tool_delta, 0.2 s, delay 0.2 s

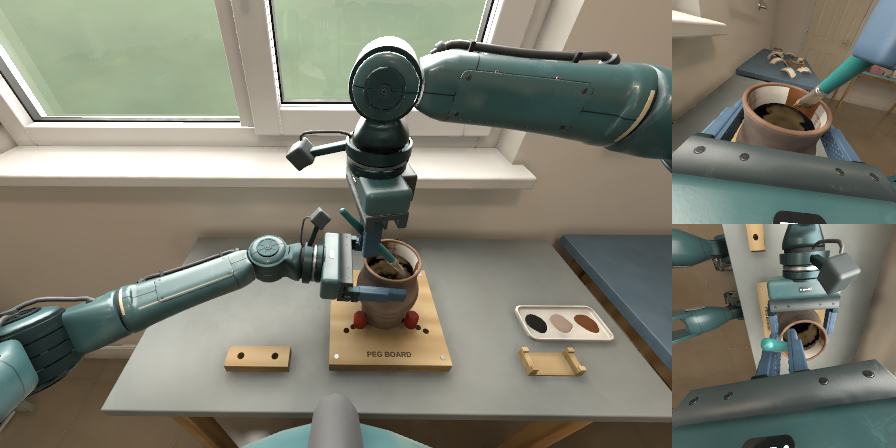R 45 274 285, 0 100 1, -16 -1 99, 11. L 97 369 319, 99 12 -1, -1 0 -100, 93. Base. Head 0 40. Camera 518, 0 64 77, 100 0 0

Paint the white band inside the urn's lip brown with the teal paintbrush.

R506544500500500591489 L500499500500500500490 B500500500 E499500
